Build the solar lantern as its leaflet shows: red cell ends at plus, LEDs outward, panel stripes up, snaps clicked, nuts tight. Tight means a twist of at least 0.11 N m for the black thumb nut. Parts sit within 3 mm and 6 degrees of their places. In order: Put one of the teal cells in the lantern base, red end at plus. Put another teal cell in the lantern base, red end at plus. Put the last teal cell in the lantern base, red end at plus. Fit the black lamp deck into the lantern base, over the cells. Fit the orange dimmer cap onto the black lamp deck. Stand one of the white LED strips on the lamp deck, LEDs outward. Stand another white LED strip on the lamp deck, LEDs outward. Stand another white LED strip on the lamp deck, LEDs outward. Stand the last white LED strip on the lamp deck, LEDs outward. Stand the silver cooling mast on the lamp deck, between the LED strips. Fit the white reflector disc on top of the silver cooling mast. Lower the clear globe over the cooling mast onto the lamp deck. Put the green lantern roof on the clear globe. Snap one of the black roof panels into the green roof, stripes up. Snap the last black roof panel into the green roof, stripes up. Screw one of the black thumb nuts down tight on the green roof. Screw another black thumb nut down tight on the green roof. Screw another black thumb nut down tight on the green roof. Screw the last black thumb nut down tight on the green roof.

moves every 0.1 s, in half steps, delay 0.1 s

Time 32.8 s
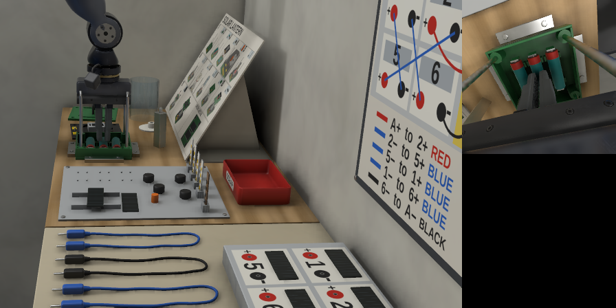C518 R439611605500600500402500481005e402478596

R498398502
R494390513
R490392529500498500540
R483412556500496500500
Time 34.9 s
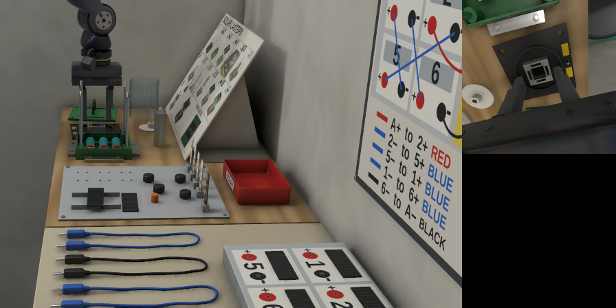C518 R428611640500600500403500474045e394479616

R501530496
R500522498
R500512498
hold
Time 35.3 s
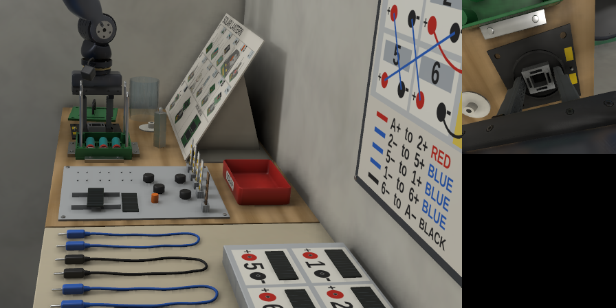C518 R429617640500600499403499475045e397483618

hold
R498498500502500500460
R498498500502500500460
R498500498500500500460
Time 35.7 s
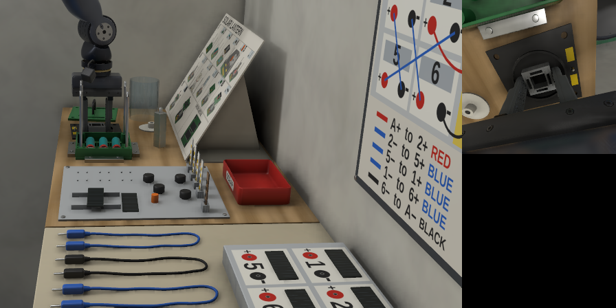C518 R429618640500600500403500475039e398483618

hold
hold
hold
R500472498
R500440498
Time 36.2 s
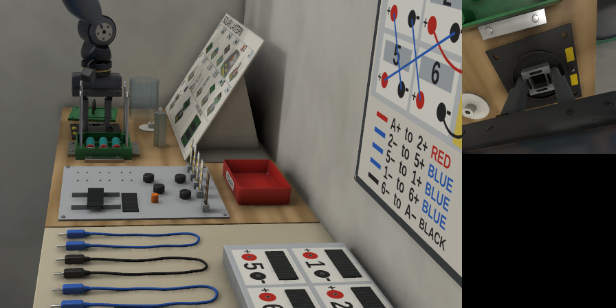C518 R429616640500600500403499475038e397482617

R500408498
R498390498
R499378496
R502380488
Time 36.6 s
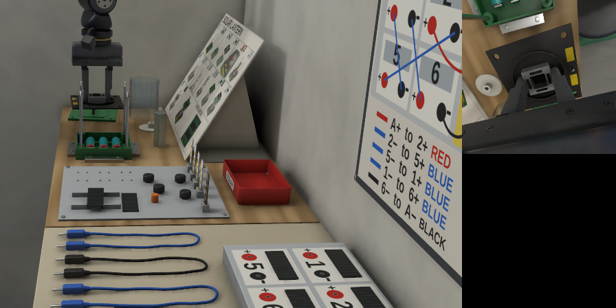C518 R429593640500600500403500475038e383470608

R512398457500502500500
R522424422500504500500
R530448397500506500500
R533466386498506500500
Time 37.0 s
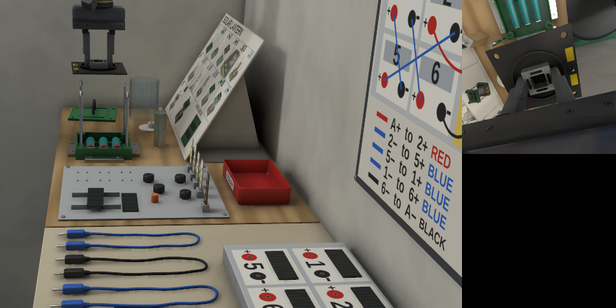C518 R433576626500600501403500477038e374464596

R531484387498506500500
R527502403498506500500
R517524440
R508538473
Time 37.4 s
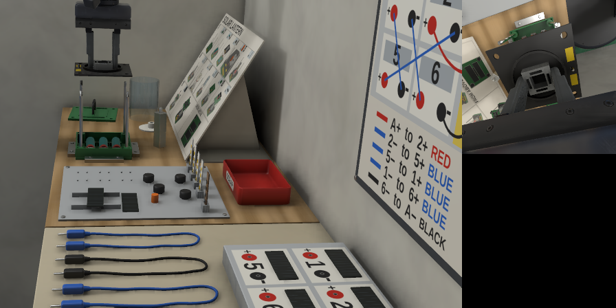C518 R438575607500600500402500481038e374463590

R503528492
hold
hold
hold
R498502500
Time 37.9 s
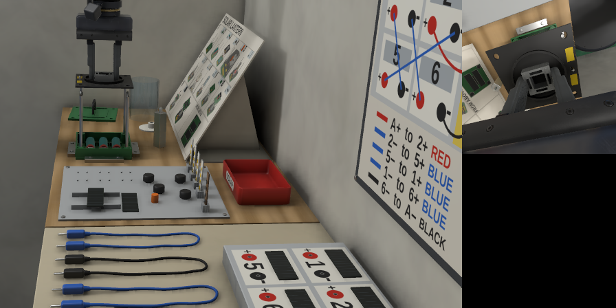C518 R439579605500600500402500481038e378464590

R498506502
R500510502
R500510500
R500510500
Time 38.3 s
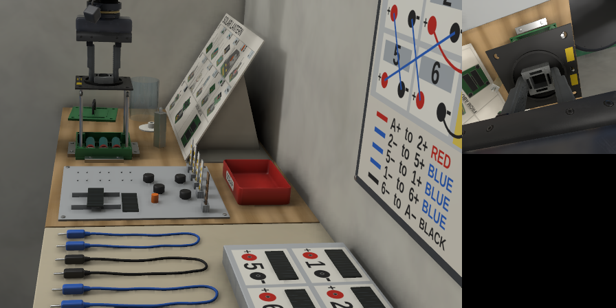C518 R439581606500600499402500481038e379465591

R498510500
hold
hold
hold
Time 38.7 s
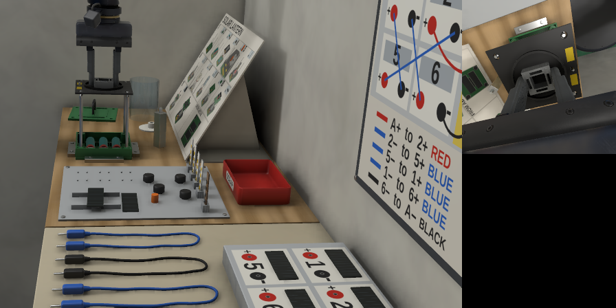C518 R439583606500600499402500481038e380465591

R500524500
R500552500
R500572500
R498582498
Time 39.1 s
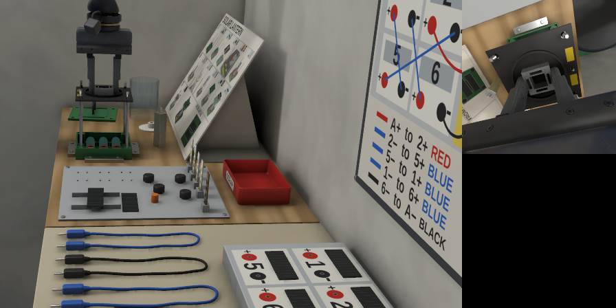C518 R439588606500600499402500481038e384467592

R498584498
R498578498
R498558500
R498536500
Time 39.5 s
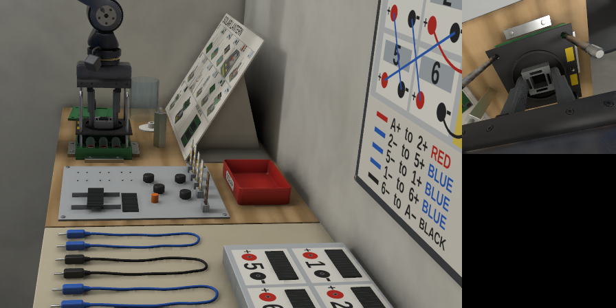C518 R439608606500600499402500481038e399476596

R498516500
hold
hold
R500500498500500500500
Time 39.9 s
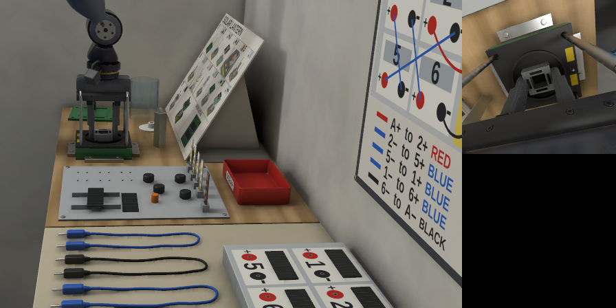C518 R439611606500600500402500481038e401477596

R500500498500500500510
R500500498500500500508
hold
hold
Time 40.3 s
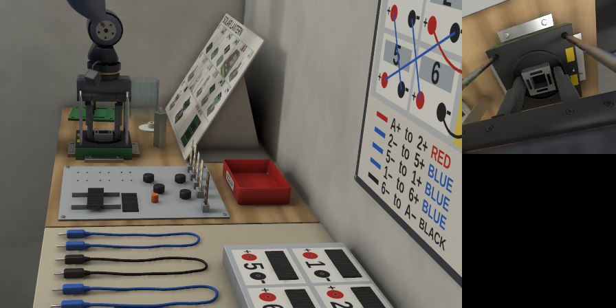C518 R439611606500600500402500481046e401478596

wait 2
R498470498
R498438498
R498406498
R501388496
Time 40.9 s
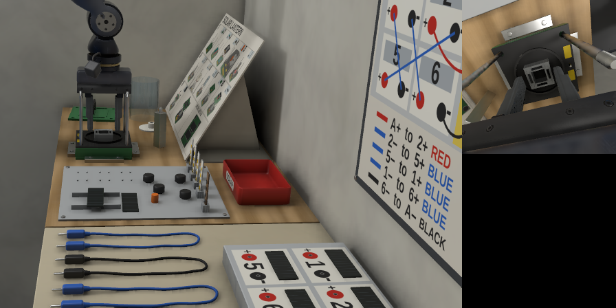C518 R439605606500600500402500481046e396474595

R509384479
R521394457500502500480
R537436427
R551478401
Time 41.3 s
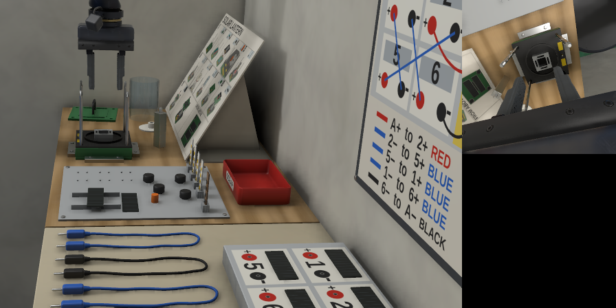C518 R442579599501600500402501481038e380465587

R555516391500502502500
R555536391
R555546391498502500500
R555546391498504500500
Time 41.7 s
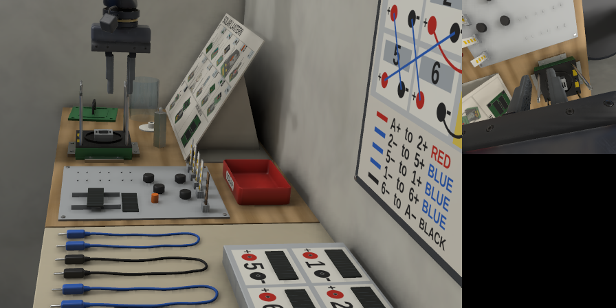C518 R454583577499600501402499482026e392470579

R555546391
R555546391
R553548393498502498500
R550552398
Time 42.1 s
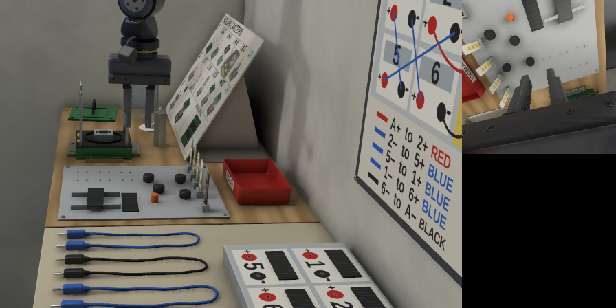C518 R466593554499600500401499484026e405481567

R541566419500502500500
R529578442500502500500
R517572468
R506556487
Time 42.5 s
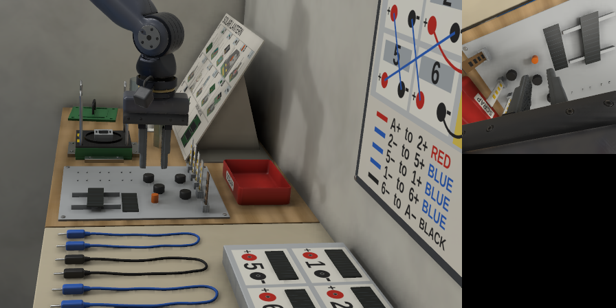C518 R474607538499600501401499486026e415494559

R501530496
R498508500
hold
hold
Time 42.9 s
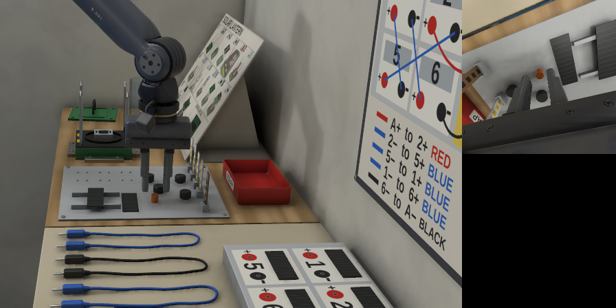C518 R474613537499600500401500486026e416496558

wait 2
R498516502498500500496
R498530502
R498524502
hold
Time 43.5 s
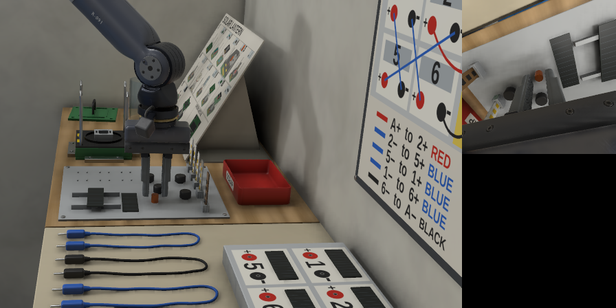C518 R474617538499600500401499486022e418498558

hold
R498498500500500498478
hold
R498498500500500500500
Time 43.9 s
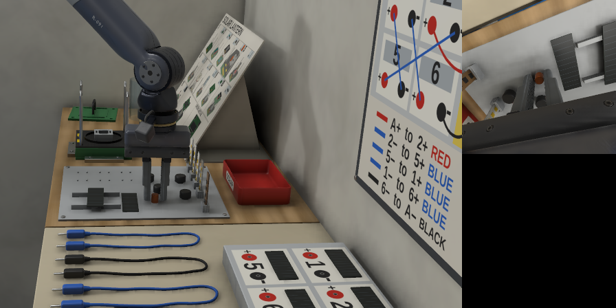C518 R474617538500600500401500486013e418498558

hold
hold
hold
R496470501
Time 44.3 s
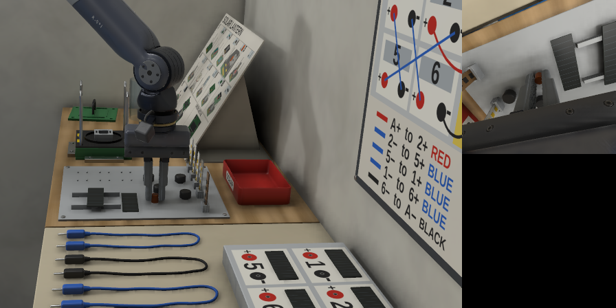C518 R474617537500600500401500486012e418498558

R491440509500502500500
R475422533500510500500
R457420560500516500500
R441430582500520500500
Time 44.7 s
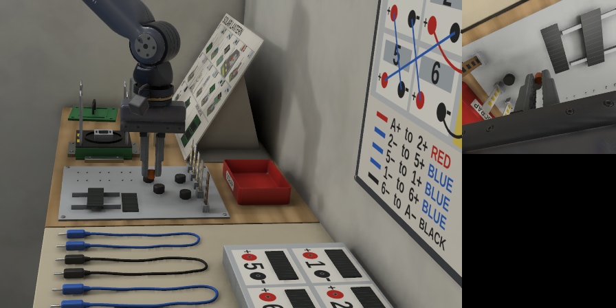C518 R469602544500600499400500492012e409486563

R431446593502524500500
R427454598502526500500
R426456600502526502500
R429456598502526502500
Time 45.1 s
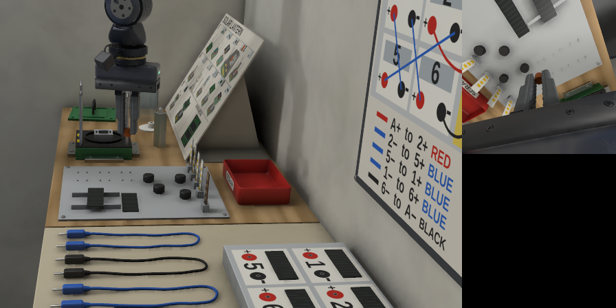C518 R454592565500600499401500511012e395473575

R428454600502526500500
R427456598502526500500
R429460598502526502500
R429476598502526502500
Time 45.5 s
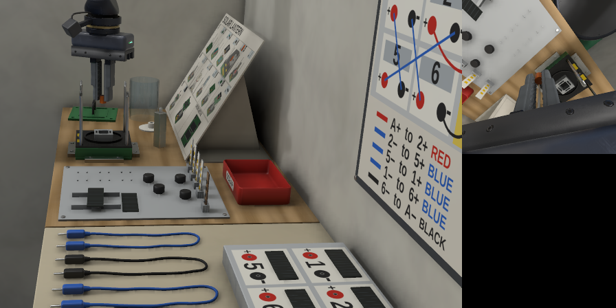C518 R439582586500600500405500530012e378464584

R434498591502524500500
R449536571502518500500
R464570551502512500500
R482588528502508500500
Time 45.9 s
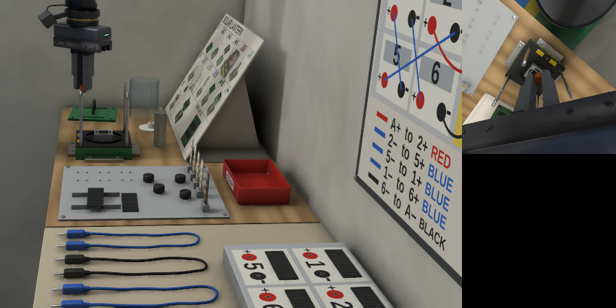C518 R427589602500600500410500543012e376464590

R492588511
R498574502
R498554500500500500500
R498528500
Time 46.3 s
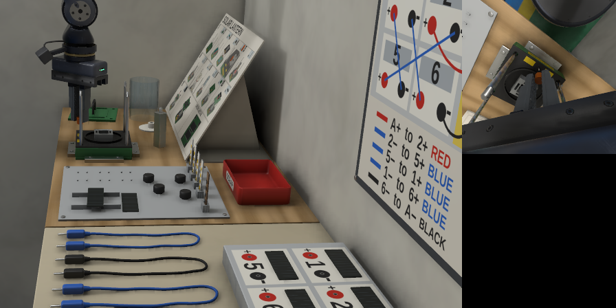C518 R426605603500600500410500544012e390470594

hold
hold
R500498498
hold
hold
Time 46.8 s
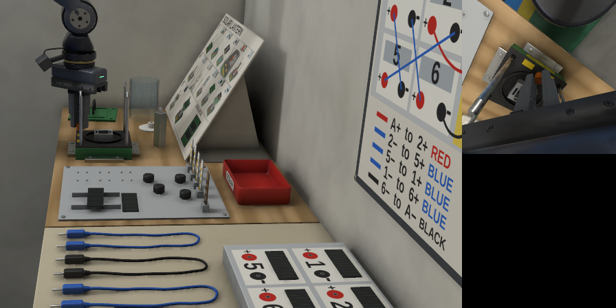C518 R426606603500600500410500544012e391471594

R500502500
R500506500
R500510498
R498510498
R498510500
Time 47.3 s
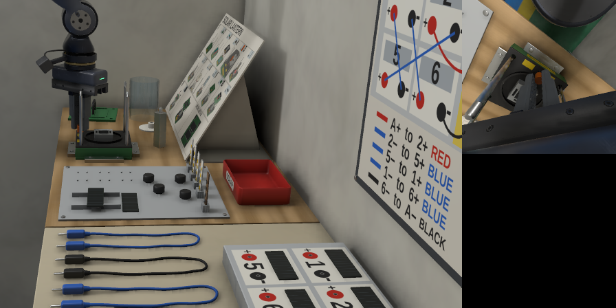C518 R427608603500600500410500544012e393472595

R498510500
R500512498
R500512498
R500510500
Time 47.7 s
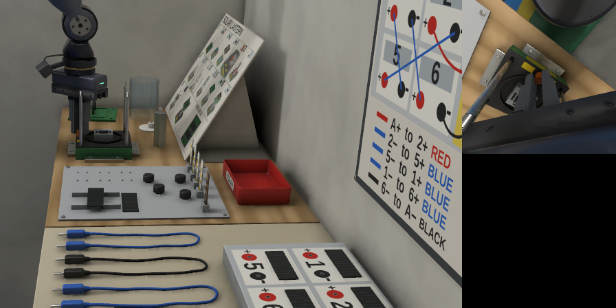C518 R427610603500600500410500544012e395473595

R500510500
hold
hold
R500504500
R500500500500500500510
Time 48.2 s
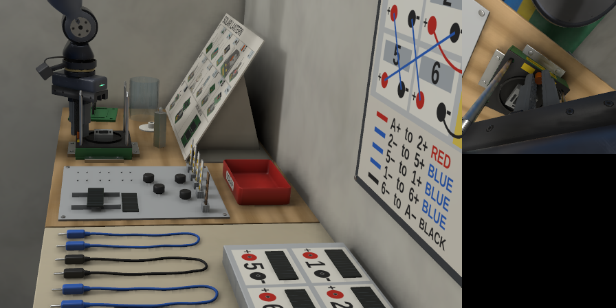C518 R426610603500600500410500544012e395474595

R500498500500500500508
hold
hold
hold
hold
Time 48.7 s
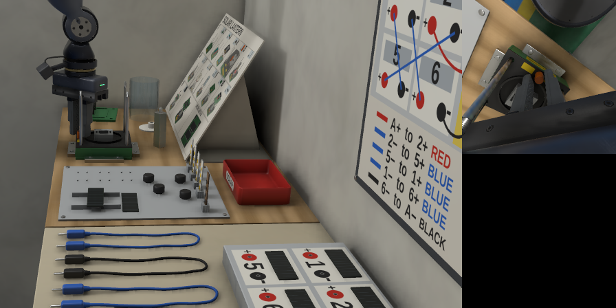C518 R427610603500600500410500544020e395474595

R498472498
R498442498
R503414496500498500500
R513396494500496500500
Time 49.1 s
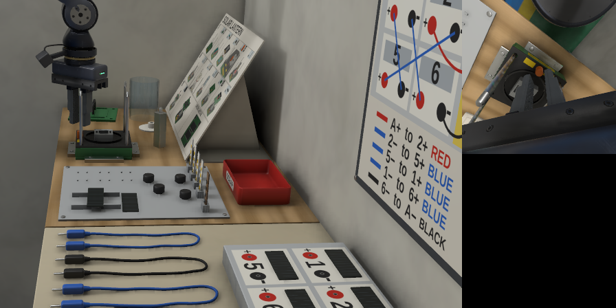C518 R427599603500600500410500544020e385468592

R535396485500490500500
R560410477500482500497
R586440466500474500500
R605468459500468500500
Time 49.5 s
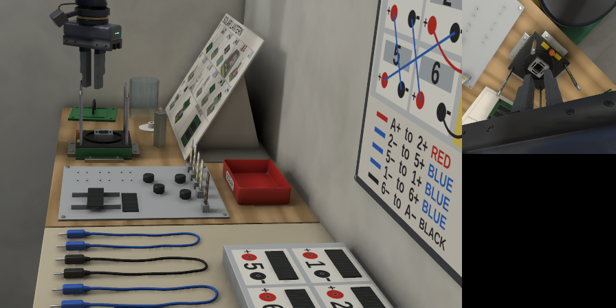C518 R439580599500600500405500532017e378464588

R614494454500466502500
R616506455498466500500
R614510456498466498500
R612510456500466498500
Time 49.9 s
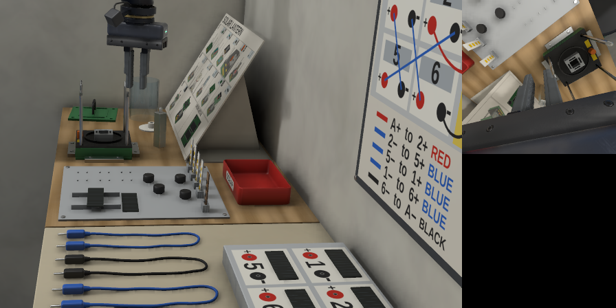C518 R464580589500600500400500507017e395472585

R608520458500468500500
R599534460500472500500
R573556471500478498500
R547572481498486498500
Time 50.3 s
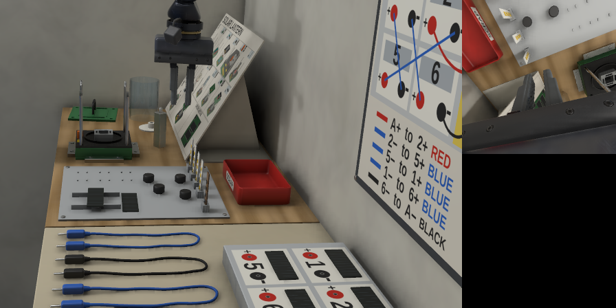C518 R484588581499600501401499486017e412486582

R524566491498494498500
R507548497500498498500
R498524500
hold
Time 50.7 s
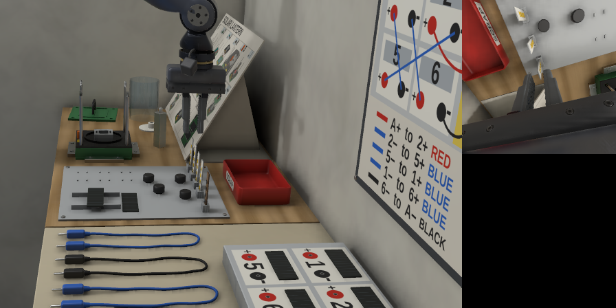C518 R488599580499600500401500483017e418492581

hold
hold
R500510500500498500496
R500520500500494500500
R498522500
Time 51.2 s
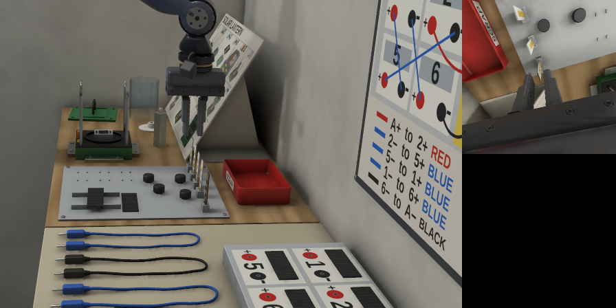C518 R488601580500600500402500482013e419494582

R498516498
R498508498
R498502500
hold
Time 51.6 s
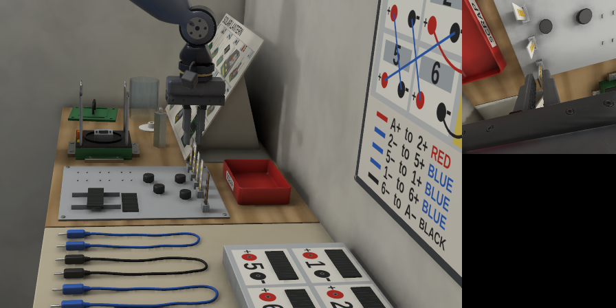C518 R488604580500600500402500481013e420495581

R498498500500500500487
hold
hold
hold
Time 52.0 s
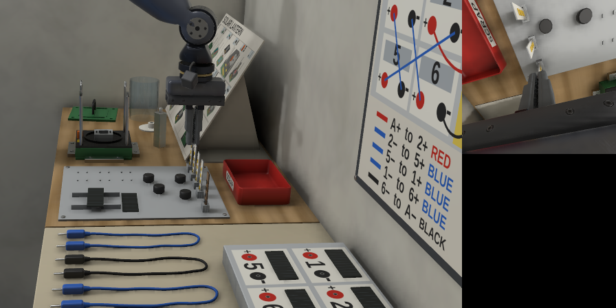C518 R488604580499600500402499481002e420495581

hold
hold
R498474500
R498446500
R491416503
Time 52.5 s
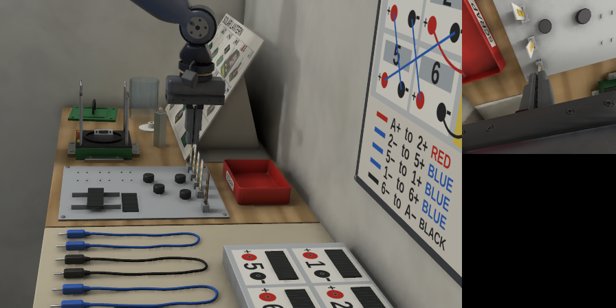C518 R488600580500600500402500481002e418492581

R483400508
R463396515
R446404524
R424420533
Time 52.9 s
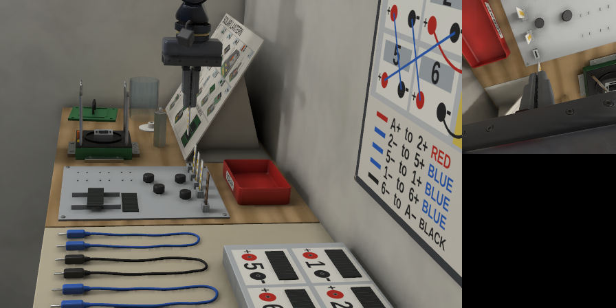C518 R482580582500600500402500480002e405480583

R409440541
R400458546
R398468545
R396474547
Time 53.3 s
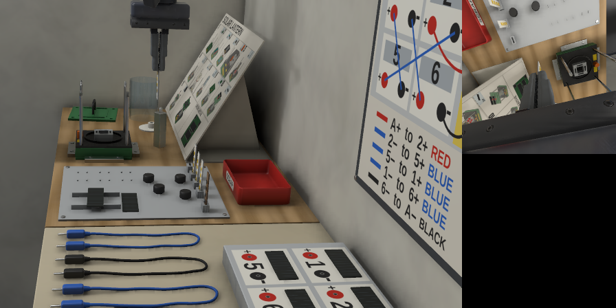C518 R463568592500600500402500480002e386468586

R398484547
R405508542
R417534538
R441560528
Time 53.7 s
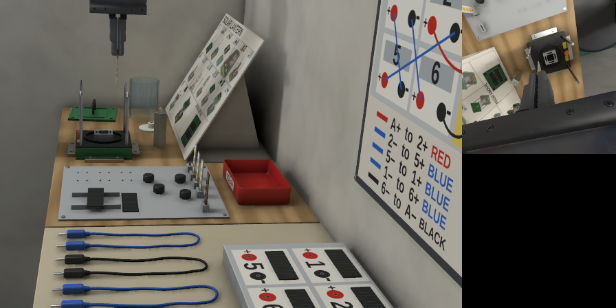C518 R444566600500600500402500480002e373463587

R463576517
R483584506
R494580501
R498566500
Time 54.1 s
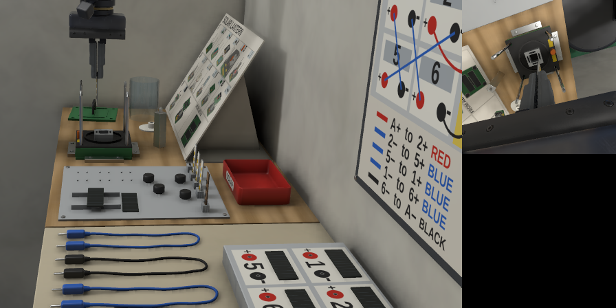C518 R435583604499600500402499481002e379465591

R500546500
R500522500
hold
hold
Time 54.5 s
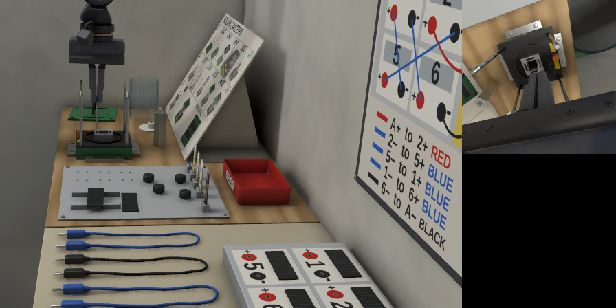C518 R435592605499600500402499481002e384467592

hold
R500500498
R500504498
R498510498500500498500
R498512500
